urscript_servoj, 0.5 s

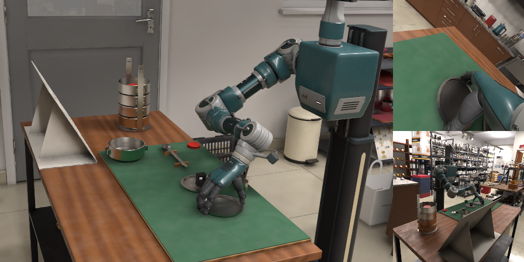R joints 55 10 -83 104 18 -91 79, 464 141 20, 2 0 -100, 99 13 2, 96, tips 15 -19 119, 21 112 120, 4 114 121, -13 111 119, -28 106 101. Torso joints 654. Base. Camera 1129 1318 737, -41 -85 -34, -91 41 5
servoj([0.9541, 0.1771, -1.4519, 1.8152, 0.3186, -1.5887, 1.3776])
rq_move(0)
set_thumb([0.015, -0.019, 0.119])
set_index([0.021, 0.112, 0.120])
set_middle([0.004, 0.114, 0.121])
set_ring([-0.013, 0.111, 0.119])
set_little([-0.028, 0.106, 0.101])
set_torso([0.654])
set_base([0.000, 0.000, 0.0000])

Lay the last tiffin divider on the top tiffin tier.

servoj([0.9643, 0.2091, -1.4331, 1.8675, 0.3301, -1.6159, 1.3687])
set_thumb([0.014, 0.002, 0.124])
set_index([0.020, 0.096, 0.125])
set_middle([0.004, 0.108, 0.123])
set_ring([-0.012, 0.106, 0.121])
set_little([-0.028, 0.106, 0.100])
set_base([0.000, 0.000, 0.0001])
